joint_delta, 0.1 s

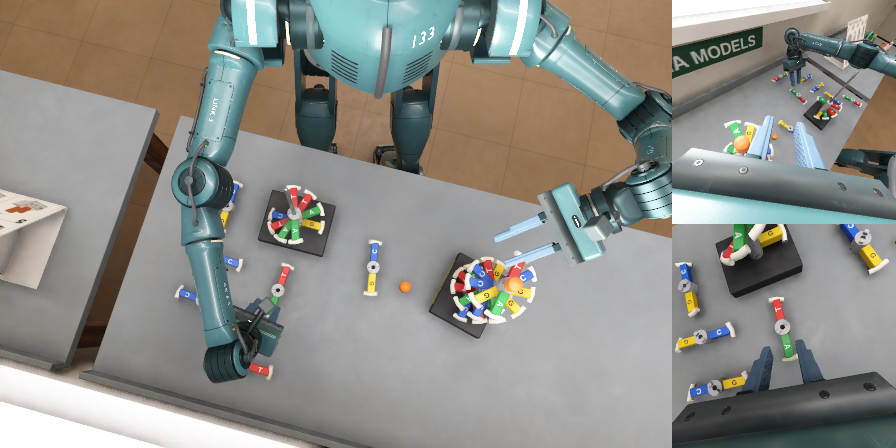R joints 79 18 -77 32 -86 110 -142, 549 -221 77, -45 18 -88, 38 93 0, 33. L joints 68 57 -33 106 -69 79 -21, 466 186 358, 29 -77 -58, -94 -35 0, 30. Torso joints 340. Base. Camera 584 -87 1110, -20 1 -98, 0 100 1

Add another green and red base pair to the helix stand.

R501463486432482487442500
